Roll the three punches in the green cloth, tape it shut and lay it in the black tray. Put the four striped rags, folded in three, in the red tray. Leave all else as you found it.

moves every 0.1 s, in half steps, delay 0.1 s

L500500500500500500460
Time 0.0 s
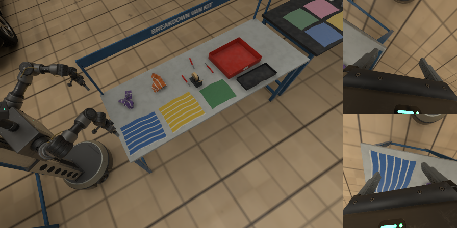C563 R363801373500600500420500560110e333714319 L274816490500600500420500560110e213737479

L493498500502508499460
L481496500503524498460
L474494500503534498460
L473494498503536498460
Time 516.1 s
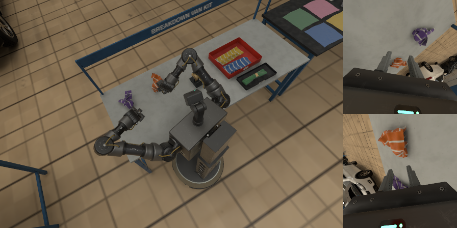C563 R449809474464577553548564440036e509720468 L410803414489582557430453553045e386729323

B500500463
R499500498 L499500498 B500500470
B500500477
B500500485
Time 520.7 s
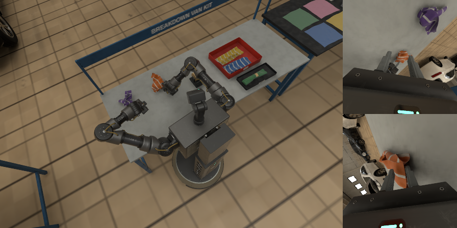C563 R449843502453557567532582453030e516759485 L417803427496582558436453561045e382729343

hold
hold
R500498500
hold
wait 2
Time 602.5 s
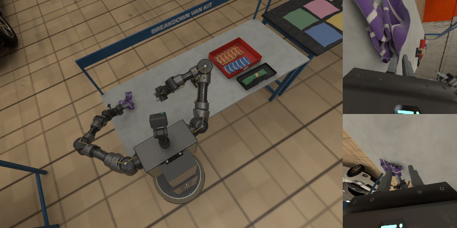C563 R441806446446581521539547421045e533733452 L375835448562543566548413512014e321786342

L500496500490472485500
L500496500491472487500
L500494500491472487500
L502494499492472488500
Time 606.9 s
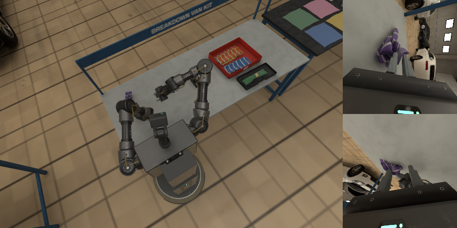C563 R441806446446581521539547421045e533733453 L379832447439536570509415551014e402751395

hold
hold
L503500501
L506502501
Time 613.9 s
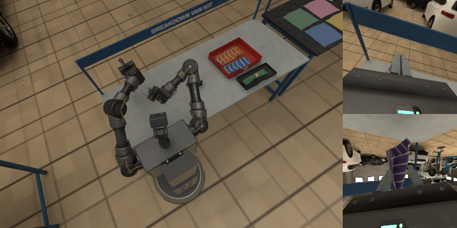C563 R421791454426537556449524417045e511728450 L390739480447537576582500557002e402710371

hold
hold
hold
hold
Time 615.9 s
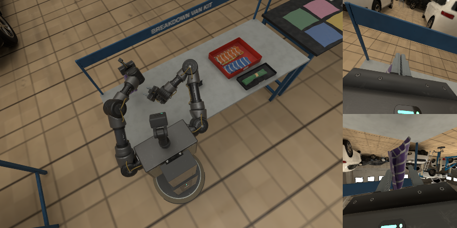C563 R421791454426537556449524417045e511728450 L390739480447537577582499557002e402710371

hold
hold
hold
hold
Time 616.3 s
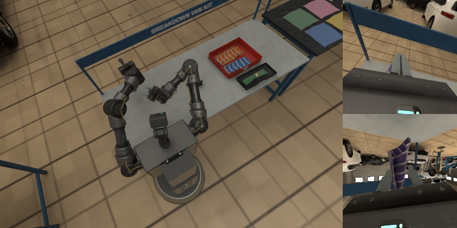C563 R421791454426537556449524417045e511728450 L390739480447537577582499557002e402710371

hold
hold
hold
hold
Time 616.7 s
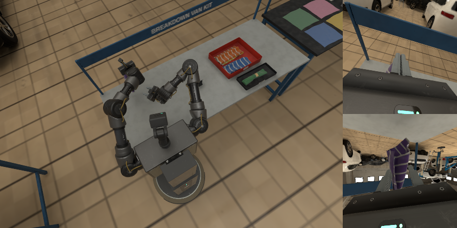C563 R421791454426537556449524417045e511728450 L390739480447537577582499557002e402710371

hold
hold
hold
hold
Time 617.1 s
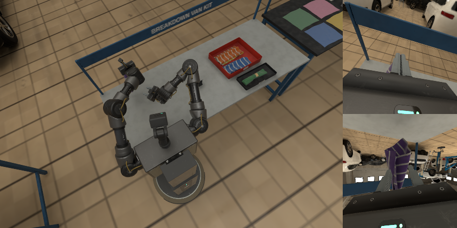C563 R421791454426537556449524417045e511728450 L390739480447537577582499557002e402710371

hold
hold
hold
hold
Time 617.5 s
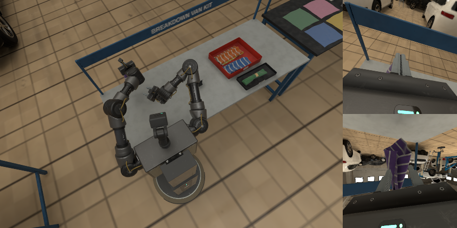C563 R421791454426537556449524417045e511728450 L390739480447537577582499557002e402710371

hold
hold
hold
hold
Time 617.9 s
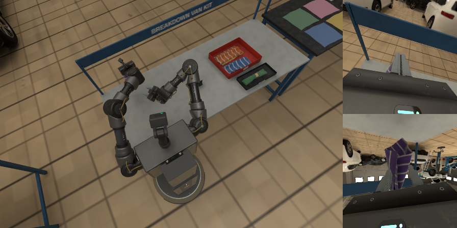C563 R421791454426537556449524417045e511728450 L390739480447537577582499557002e402710371

hold
hold
hold
hold
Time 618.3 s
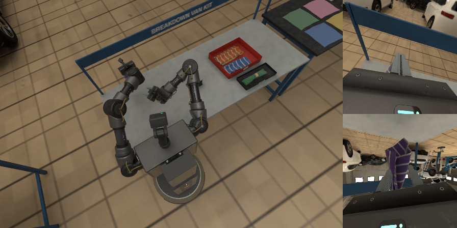C563 R421791454426537556449524417045e511728450 L390739480447537577582499557002e402710371

hold
hold
hold
hold
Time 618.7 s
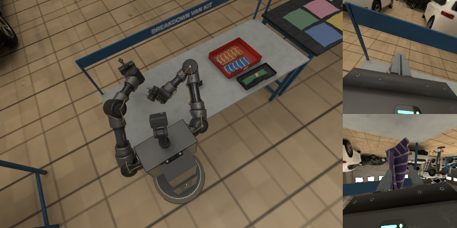C563 R421791454426537556449524417045e511728450 L390739480447537577582499557002e402710371

hold
hold
hold
hold
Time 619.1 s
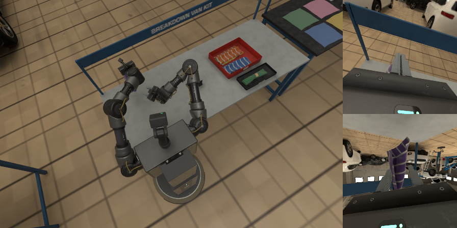C563 R421791454426537556449524417045e511728450 L390739480447537577582499557002e402710371

hold
hold
hold
hold
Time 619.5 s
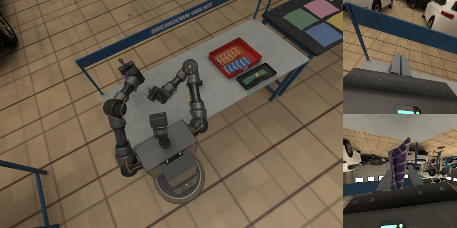C563 R421791454426537556449524417045e511728450 L390739480447537577582499557002e402710371

hold
hold
hold
hold
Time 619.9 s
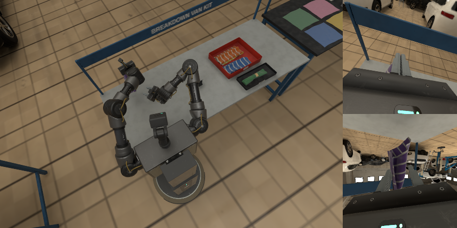C563 R421791454426537556449524417045e511728450 L390739480447537577582499557002e402710371

hold
hold
hold
hold
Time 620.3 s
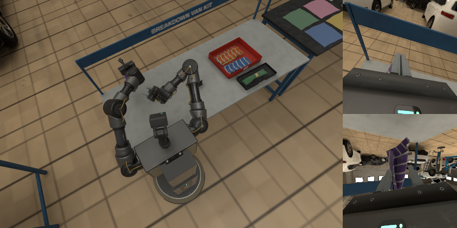C563 R421791454426537556449524417045e511728450 L390739480447537577582499557002e402710371

hold
hold
hold
hold
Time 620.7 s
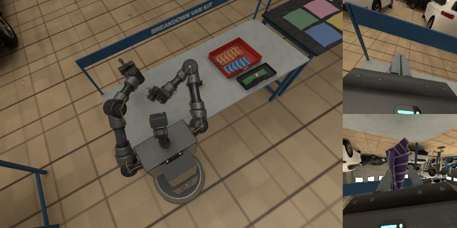C563 R421791454426537556449524417045e511728450 L390739480447537577582499557002e402710371

hold
hold
hold
hold
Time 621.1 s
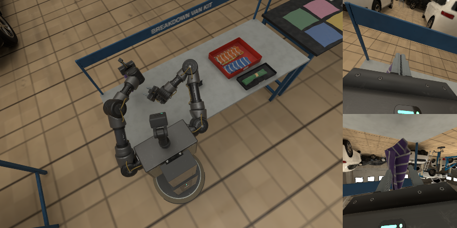C563 R421791454426537556449524417045e511728450 L390739480447537577582499557002e402710371

hold
hold
hold
hold
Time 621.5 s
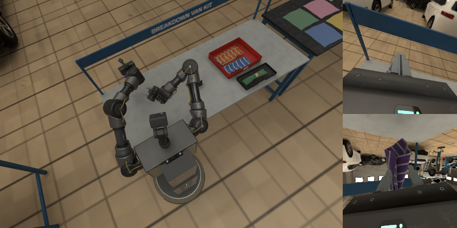C563 R421791454426537556449524417045e511728450 L390739480447537577582499557002e402710371

hold
hold
hold
R491502508498504501483
R479504516499506503500
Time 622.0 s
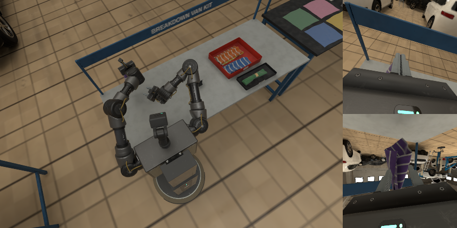C563 R421791454426537556449524417045e511728450 L390739480447537577582499557002e402710371

R465508527500510504500e459504495
R459508536500514507500
R459508536498516508500
R461508532498516508500
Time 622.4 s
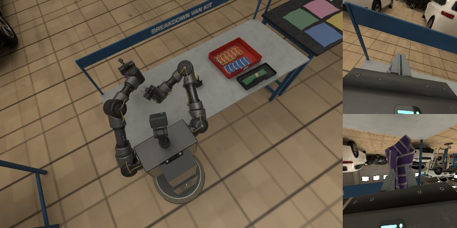C563 R414793460430535562441521422028e503729449 L390739480447537577582499557002e402710371

R465508530500516507500e453552516
R469508529500516507500e467598541
R477510531499512506500e484592539
R481508529500508504500
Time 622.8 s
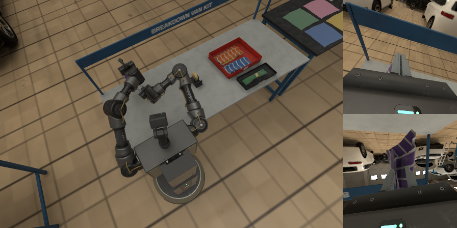C563 R407795466435532569432517429028e494740453 L390739480447537577582499557002e402711371

R480506525
R479506519
R483506518
R483510518 L498500501
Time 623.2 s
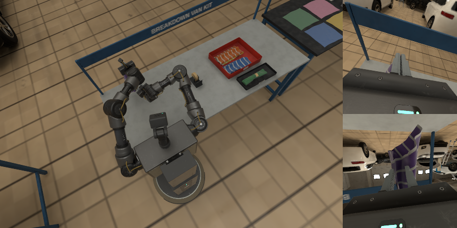C563 R402796471437531571430516431028e493748456 L390739480447537577582499557002e402710371

R485508517
R490506514 L502500499
R494504509
R497504507 L502498499
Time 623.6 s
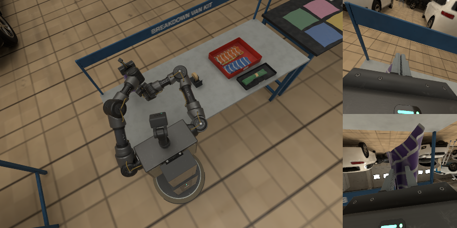C563 R400798475437531571430516430028e494751457 L390739480447537577582499557002e402710371

hold
hold
hold
hold
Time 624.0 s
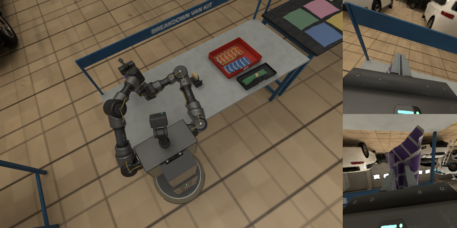C563 R399798476437531571430516430028e494752457 L390739480447537577582499557002e402710371

hold
hold
hold
hold
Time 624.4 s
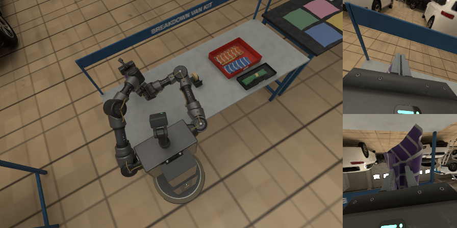C563 R399798476437531571430516430028e494752457 L390739480447537577582499557002e402710371

hold
hold
hold
hold
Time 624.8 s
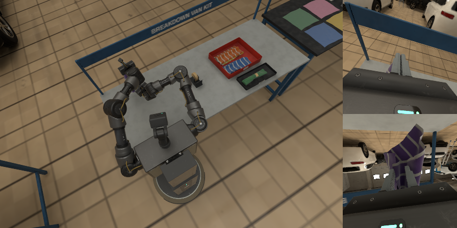C563 R399798476437531571430516430028e494752457 L390739480447537577582499557002e402710371

hold
hold
hold
hold
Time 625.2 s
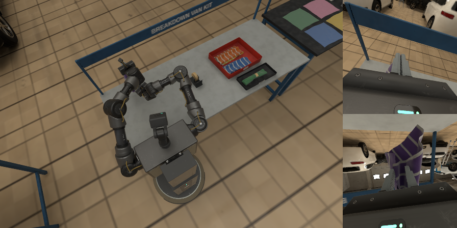C563 R399798476437531571430516430028e494752457 L390739480447537577582499557002e402710371

hold
hold
hold
hold
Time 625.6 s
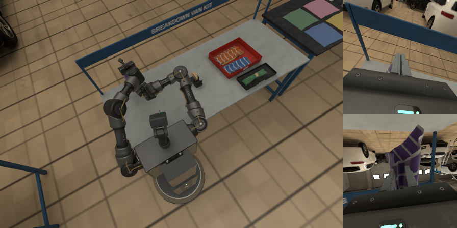C563 R399798476437531571430516430028e494752457 L390739480447537577582499557002e402710371

hold
hold
hold
hold
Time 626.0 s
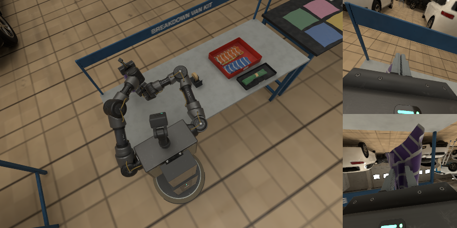C563 R399798476437531571430516430028e494752457 L390739480447537577582499557002e402710371

R502498499500500500512
R503498498500498500500
R507498496
R508498495500498500500
R507496493500498500500
